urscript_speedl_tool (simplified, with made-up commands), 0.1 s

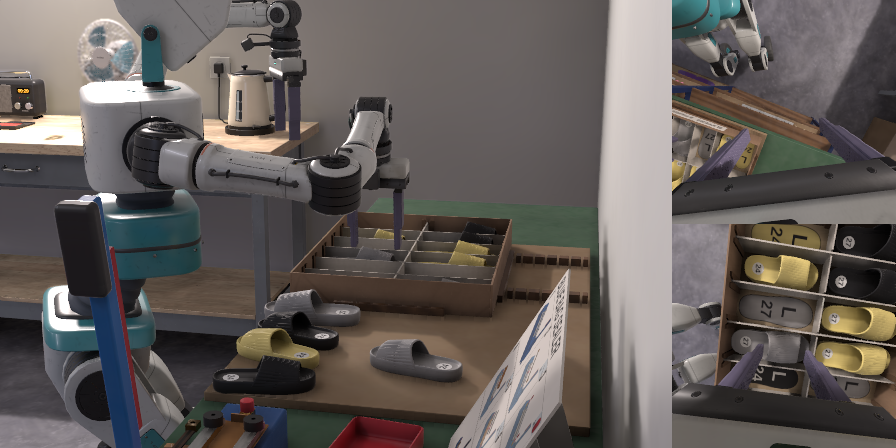R 72 537 1903, 3 99 12, 97 0 -23, 75. L -115 376 2270, 0 100 0, -28 0 96, 128. Base. Camera 626, 0 26 97, 100 1 0

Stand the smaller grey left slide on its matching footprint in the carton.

right: speedl(in_tool([-0.163, 0.057, -0.091, -0.02, -0.06, 0.17]), a=5)
right: rq_move(120)
left: speedl(in_tool([0.000, 0.000, 0.000, 0.00, 0.00, 0.00]), a=5)
left: rq_move(0)
set_base([0.000, 0.000, 0.00])
